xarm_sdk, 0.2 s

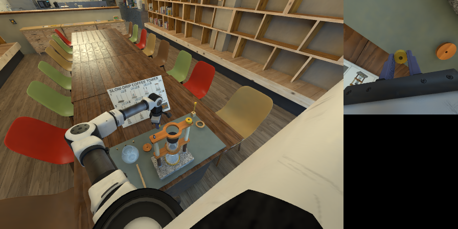R 726 -237 818, 0 0 -100, -77 63 0, 27. Base. Head -32 46. Camera 238 -42 1464, 59 -37 -72, -53 -85 0
arm.set_servo_cartesian([725.8, -236.6, 818.1, -179.7, 0.1, -129.4])
arm.set_gripper_position(211)
base.move(0.0, 0.0, 0.0)
head.move(-31.9, 46.2)

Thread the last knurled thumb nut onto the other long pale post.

arm.set_servo_cartesian([712.1, -230.4, 861.1, -180.2, 0.1, -119.9])
arm.set_gripper_position(3)
base.move(-0.1, 0.0, 0.0)
